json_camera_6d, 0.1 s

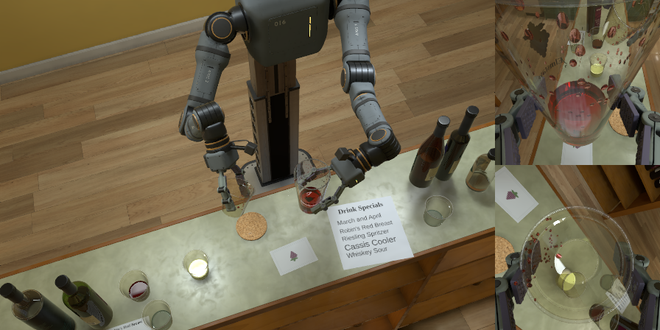R -25 88 1295, 31 91 29, -41 40 -82, 76. L 156 79 1267, -81 57 13, -43 -73 52, 70. Camera 2504, -8 -55 -83
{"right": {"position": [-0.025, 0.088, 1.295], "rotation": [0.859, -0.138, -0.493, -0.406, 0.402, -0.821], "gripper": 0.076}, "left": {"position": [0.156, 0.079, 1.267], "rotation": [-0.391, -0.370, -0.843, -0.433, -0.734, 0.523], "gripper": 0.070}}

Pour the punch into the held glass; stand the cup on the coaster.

{"right": {"position": [-0.014, 0.105, 1.364], "rotation": [0.776, -0.081, -0.625, -0.498, 0.530, -0.687], "gripper": 0.075}, "left": {"position": [0.157, 0.079, 1.266], "rotation": [-0.390, -0.370, -0.843, -0.434, -0.734, 0.523], "gripper": 0.058}}
